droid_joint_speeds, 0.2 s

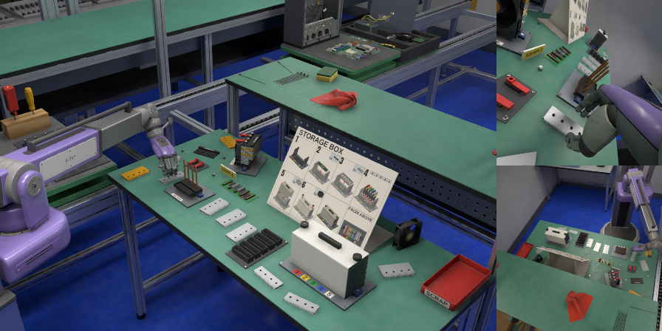R joints -11 80 230 -33 -99 120, 717 20 45, 0 -1 -100, -32 -95 1, 41, tips 15 19 122, 21 76 123, 4 74 123, -12 75 120, -28 77 107. Torso joints 662. Base. Camera -650 -1228 1165, 72 47 -52, 55 -84 0

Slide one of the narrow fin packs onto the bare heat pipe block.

[0.00, 0.00, 0.000, 0.00, 0.00, 0.00, 0.58, -0.003, -0.017, 0.004, 0.000, 0.000, 0.000, 0.000, 0.009, 0.000, 0.000, 0.000, 0.000, 0.000, 0.000, 0.000, 0.000, 0.000, 0.000, 0.00]
